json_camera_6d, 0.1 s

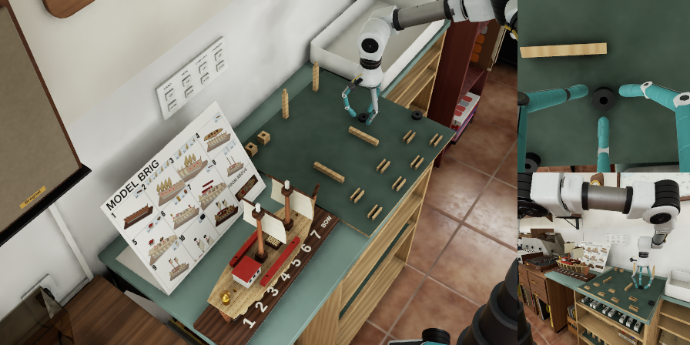R 326 -179 1781, 5 64 76, -30 -72 63, 47, tips 0 -30 200, 25 15 199, -26 15 199. Base. Camera 2112, -6 -64 -76
{"arm": {"position": [0.326, -0.179, 1.781], "rotation": [-0.953, 0.262, -0.155, -0.300, -0.720, 0.626], "gripper": 0.047, "thumb": [0.000, -0.030, 0.200], "index": [0.025, 0.015, 0.199], "middle": [-0.026, 0.015, 0.199]}, "base": [0.000, 0.000, 0.000]}

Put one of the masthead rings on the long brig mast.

{"arm": {"position": [0.327, -0.174, 1.786], "rotation": [-0.952, 0.261, -0.156, -0.300, -0.721, 0.625], "gripper": 0.047, "thumb": [0.000, -0.029, 0.199], "index": [0.026, 0.015, 0.199], "middle": [-0.026, 0.015, 0.199]}, "base": [0.000, 0.000, 0.000]}
